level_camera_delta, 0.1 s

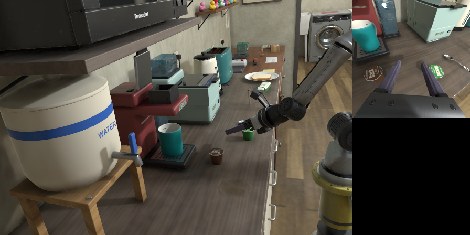R 157 444 905, -55 50 67, 77 1 64, 56. Camera 525, -4 39 92, 99 11 0

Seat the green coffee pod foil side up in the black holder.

R547510513499518498500
